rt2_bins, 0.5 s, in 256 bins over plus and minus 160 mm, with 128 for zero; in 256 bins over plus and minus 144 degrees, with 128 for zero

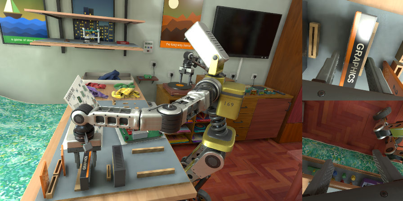R 291 -299 208, 0 0 -100, -95 32 0, 69. L 353 653 75, 0 1 -100, 75 66 1, 46. Base. Camera -80 1020 558, 41 -83 -36, -88 -47 8

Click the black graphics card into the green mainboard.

0 128 128 128 128 128 128 94 128 128 119 128 128 128 149 128 128 128
